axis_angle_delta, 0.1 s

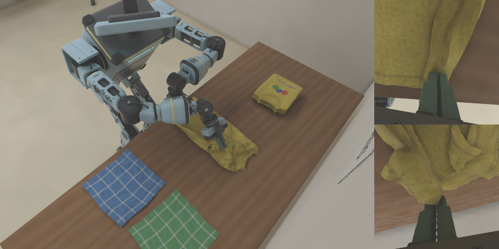R 755 -41 866, 64 -1 -76, 7 100 4, 4. L 437 -36 816, 5 -14 -99, -3 -99 14, 2. Base. Camera 1061 -679 1903, -39 47 -79, 74 67 4

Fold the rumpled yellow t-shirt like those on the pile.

right position: 0.2 2.2 -1.7; rotation: 0.02 -1.00 -0.02 0.1; gripper: 0.5
left position: 0.0 1.1 -0.6; gripper: 0.1
base: 0.0 0.0 0.0
